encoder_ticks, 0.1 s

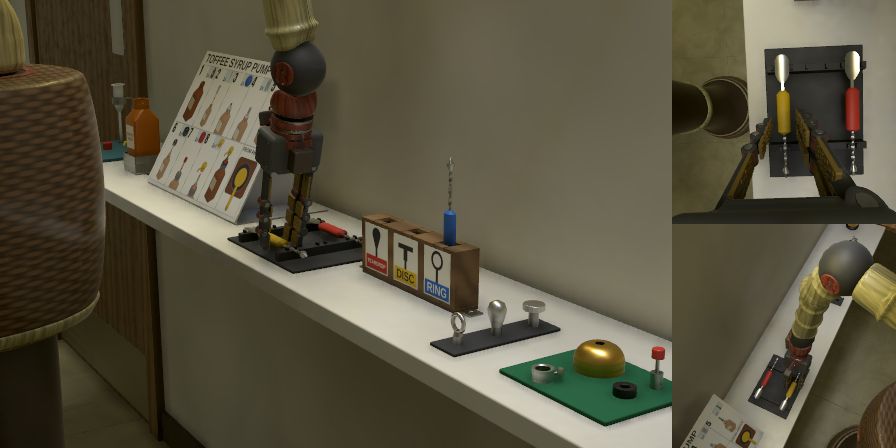R joints 30 35 40 95 48 20 27, 452 -167 37, 7 25 -97, 97 -26 0, 38. Torso joints 426. Camera -668 -1382 482, 69 67 -25, 70 -72 -1
2395,2443,2508,3134,2597,2271,2360,38,426

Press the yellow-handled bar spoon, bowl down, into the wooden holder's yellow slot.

2395,2443,2516,3128,2607,2268,2349,38,426
